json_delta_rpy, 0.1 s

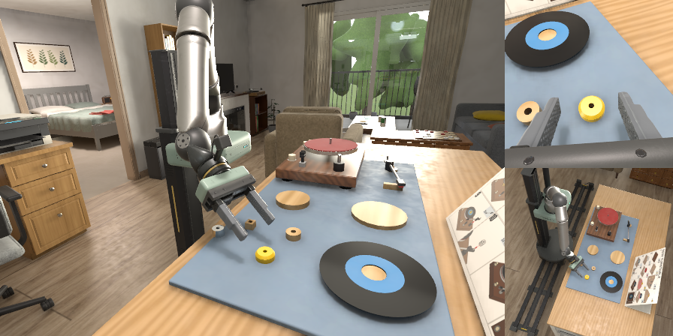R 469 -492 70, 77 -28 -57, -33 -94 0, 63. Base. Camera 668 -894 343, -42 84 -33, 90 43 -4

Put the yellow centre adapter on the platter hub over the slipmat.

{"arm": {"position": {"x": 3.7, "y": -1.6, "z": -8.1}, "grip": 0.51}}
